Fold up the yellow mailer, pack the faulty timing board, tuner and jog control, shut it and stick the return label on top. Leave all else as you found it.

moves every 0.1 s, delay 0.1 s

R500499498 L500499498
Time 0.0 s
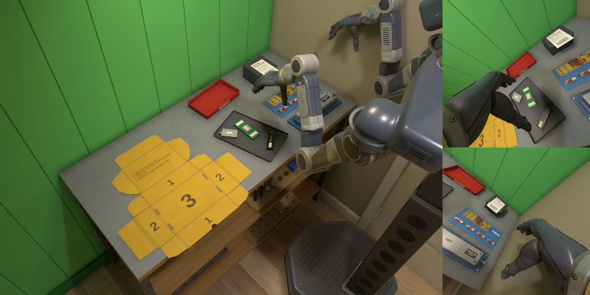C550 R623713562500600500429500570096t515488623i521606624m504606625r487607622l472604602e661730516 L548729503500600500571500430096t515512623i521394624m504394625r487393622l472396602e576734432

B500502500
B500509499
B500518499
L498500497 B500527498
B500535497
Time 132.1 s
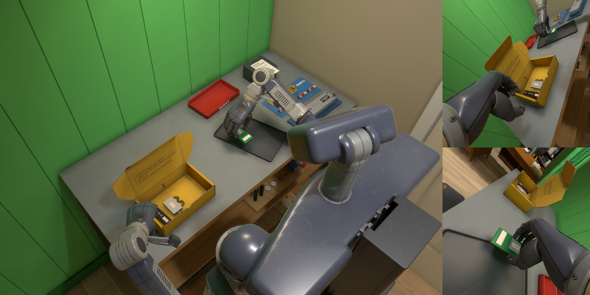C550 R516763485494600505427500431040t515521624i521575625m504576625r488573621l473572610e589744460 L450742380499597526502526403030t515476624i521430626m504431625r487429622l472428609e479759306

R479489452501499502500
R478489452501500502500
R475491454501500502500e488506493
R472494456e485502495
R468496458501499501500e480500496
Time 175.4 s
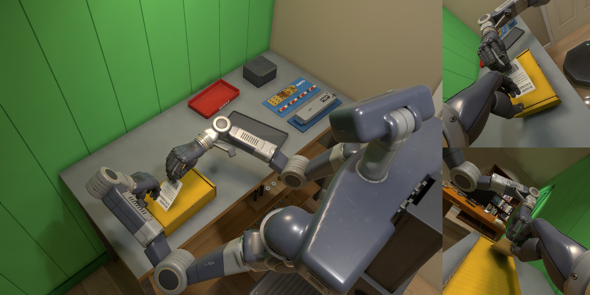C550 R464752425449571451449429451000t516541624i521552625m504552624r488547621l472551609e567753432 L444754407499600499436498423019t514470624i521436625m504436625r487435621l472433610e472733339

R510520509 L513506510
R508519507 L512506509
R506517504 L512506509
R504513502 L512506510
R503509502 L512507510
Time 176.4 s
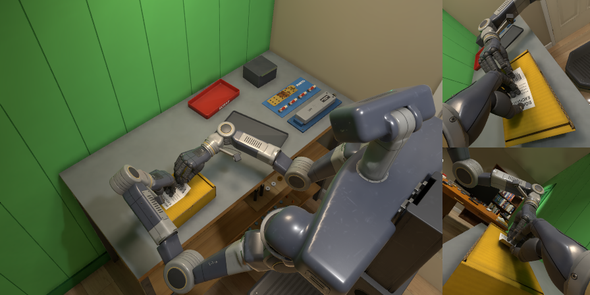C550 R467763429449571451449430450000t515540624i521552625m504551624r487548622l472550609e570756433 L454765416499600499436498423019t514470624i521437625m504436625r487435621l472433610e477741342

L502510500i500499501
Rt500511497i500496499r501496498 L502510500t501500500
Ri500497499m501499500 Lm500500501
L501510499499500499500i501498501
Rt501511496r502495498 Li501497501
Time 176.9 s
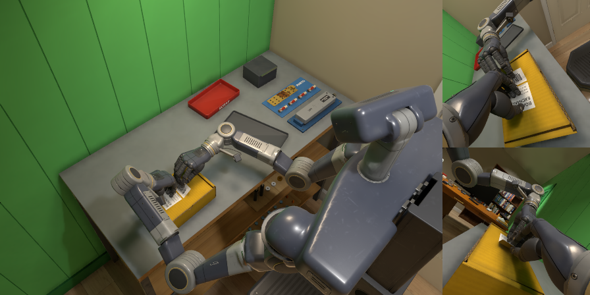C550 R467763429449571451449430450000t515539625i521551625m504551624r487549622l472550609e570756433 L454765416498600499436498423019t514472624i521438625m504437625r487435621l472433610e477741343

Rt501508497i500497499r501496498 Li501496501m500499501
R501499501t500503499i500499499m500499499r500499499 Lt501498500
Rt500499500i500501500m500501500r499501500l500501500 Li500495502
Rt500498500i500502500m500503500r500502500l500503500 Lm499498502
R502499502t500497500i500504500m500504500r500503500l500504500 Lt501498500
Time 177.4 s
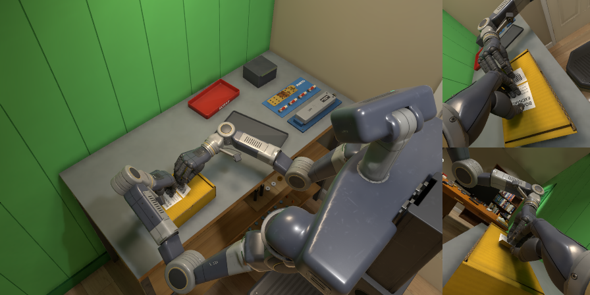C550 R467763429449571451449430450000t515538625i521552625m505552624r486551622l472551609e570756433 L454765416498600500436499423019t515472625i521438625m504437625r487435621l472433610e477741343

R504499505t500496500i500505500m500505500r500505500l500505500 Lt501497500i500494502
R507498508t500496500i500506501m500505501r501508499l500510500 Li501494501
R509497510t501496500m499504501r501508500l501507500 Li501493501m500497501
R511497512t501496500l500506500 Lm500498501
R511497512500501500500i500501500r500502500 Lt501501500
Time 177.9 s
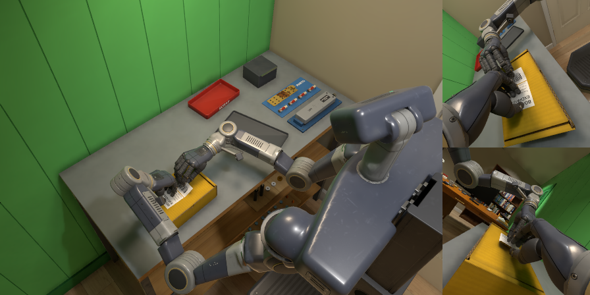C550 R470763431450571451449430450009t515535624i521559625m504559625r487560622l473561609e571757433 L455765417500600501435500424020t515468624i521433626m504433625r487435621l472433610e478741343

R512496514501502498500t501495500i500501500m500501500 Li500499501m500501501
R515494517504505495500 Lt500502500m500502501
R517494518507508494500 Li499506499m500503500
R512503511505505495500t500501500 Lt499501500i499507499
R506509506503502496500t500503500 Li499507499
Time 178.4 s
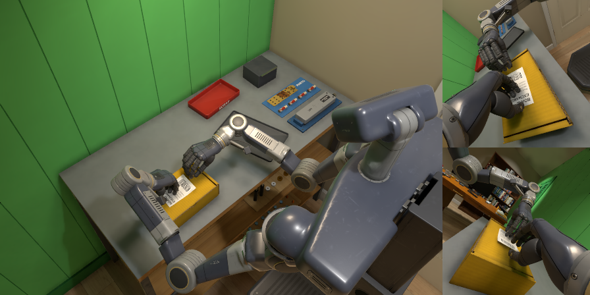C550 R477762438451577460441436450014t516531624i521560625m504560625r487561621l472563609e575759434 L455765417500600501435501424022t516470624i522430626m504435626r487435621l472433610e478741343

R502507502501501498500 Li499508499
R500504500 Li499509498
Rt499498501 Li499510498m501501500
Rt499497501 Li499511498m501500500
R499501499t498496501 Li499512498
R503497502t498495501 Li499513498
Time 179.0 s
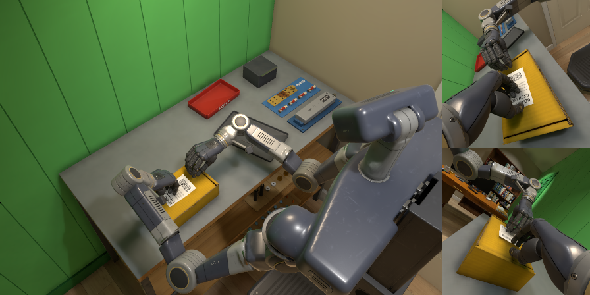C550 R478764439452579461439438450008t516536624i521560625m504560625r487561621l472563609e577760434 L455765417500600501435501424021t515470624i521431626m505437625r487435621l472433610e478741343

R506495505
R506499505500501500500 Li500514497
R503505502t501500500 Li500513497m499499500
R501506500t501501500 Li500512497
Li500499500
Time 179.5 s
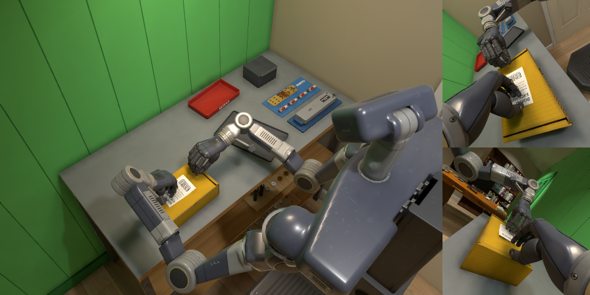C550 R481763442451579462439438451010t515535624i521560625m504560625r487561621l472563609e578761434 L455765417499600500435500424013t515468624i521445623m504435624r487435621l472433610e478741343

Lt500503501i500492502
Li500491502
Rt501496501 L498509497t500504501m500501502
L499506498t500505501i500494501
Rt501495501 L501504499i500494501
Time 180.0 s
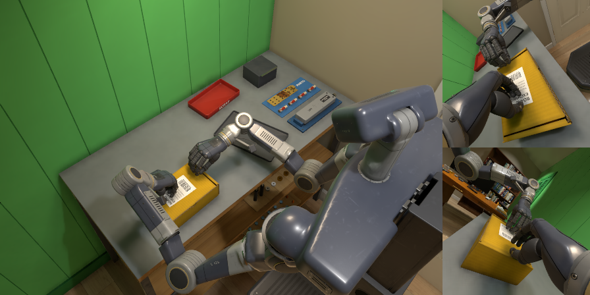C550 R481764442452579462439438451009t515536624i521560625m504560625r487561621l472563609e578761434 L455765417499600500435499424017t515469624i521439625m504436625r487435621l472433610e478741343

L505504503t500504501i500494501
Rt500494502 L510504508
Rt500494502 L514504511i501496501e501501504
Rt500493502 L515504513t501496499m500497502
L515504514t502491498m500496502
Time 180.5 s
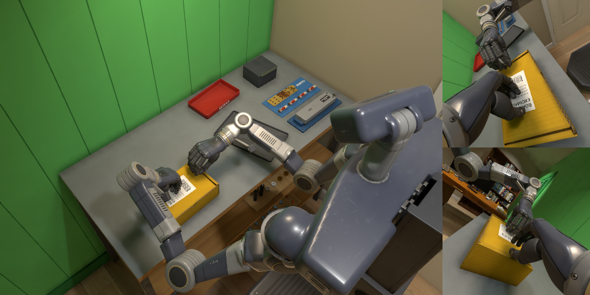C550 R480763441452579462438438451010t515535624i521560625m504560625r487561621l472563609e578761434 L458765420498600499436498423029t513482626i521436625m504439625r487435621l472433610e478741344

L517504515500501499500t502485498i500496502m500495502
Rt499493501 L517504515t503482497m500494502
L516504514t503480497m500493503
L511506509499500501500t502485497i500495501m499494502
Rt499492502 L506507504t500499500m499493502
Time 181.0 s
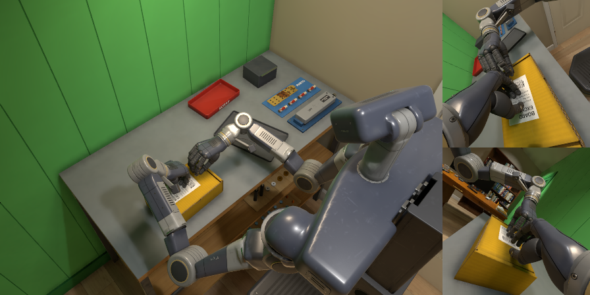C550 R480763441452579462439438451009t516535624i521560625m504560625r487561621l472563609e578761434 L465765427498600499436498424011t516465623i521439625m504438625r487435621l472433610e479742348

Lt499505501
Rt499491502 L503506501498500500500i501491502m500492503
Lt499504501i501490502m500492503
Li501489502m500491503
Rt499491502
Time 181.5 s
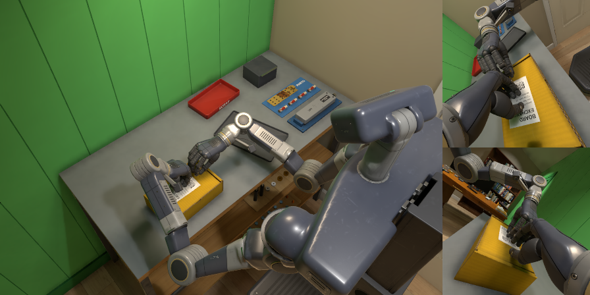C550 R480763441452579462439438451010t515535624i521560625m504560625r487561621l472563609e578761434 L466765427498600498436497423017t515470624i521438624m504438624r487435621l472433610e479742348

Rt499490502 Li500489502m500490503
R501502500
R504492503 Li500489503
R509480508t499489502i500502500m500501500r500501500l500501500 Lm500491504
R515471513501501499500t500495500 L503501502
R519470515501504498500t501501499i500504500m500504500r500504500l500504500 L504497503
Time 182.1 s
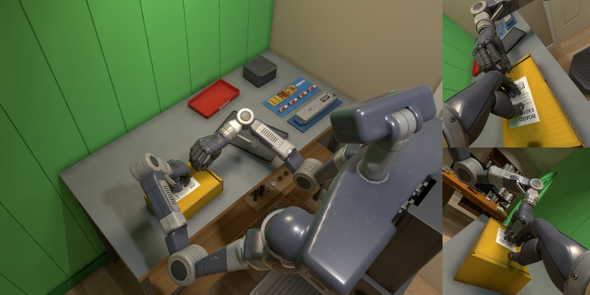C550 R484756444452579463438439451021t514525626i521561625m504561625r487561621l472563609e578760436 L466764427498600498436497423022t515471624i521434626m504434626r487435621l472433610e479742348

R520477511502506496500t501504498 L506496504
R519484507502508495500t500502499i500504500m500504500r500504500l501504500 L507496505i500499500m500496501
R518488504503508495500t500500499i500503500m500504500r500503500l501503500 L510499507i500507498m500499500
R517490504503508494500t500497500i500504500m500504500r500504500l500504500 L511502509i500508498m500505498
R516491504503509494500t500496500i500504500m500504500r500504500l500504500 L508507507i500506499m500507498
